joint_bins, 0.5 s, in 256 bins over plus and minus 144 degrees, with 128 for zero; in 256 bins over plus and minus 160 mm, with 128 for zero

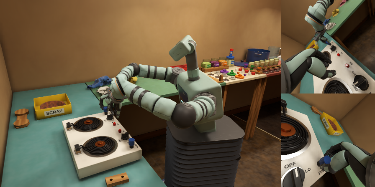R joints 107 36 -77 87 111 -130 159, 591 -58 101, 0 0 -100, 75 -66 0, 22, tips 12 21 104, 20 55 105, 5 56 105. L joints 101 79 -68 101 140 -75 -2, 527 182 182, 0 0 -100, -38 93 0, 22, tips 13 -22 104, 17 -57 106, 3 -57 106. Torso joints 164. Base. Camera 524 1108 663, -11 -92 -37, -99 12 1

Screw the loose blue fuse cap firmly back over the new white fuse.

123 131 135 134 119 132 115 107 128 121 129 128 134 128 128 135 129 128 128 128 128 128 128 128 71 128 128 128 128 128 128 128 128 128 129 128 128 128
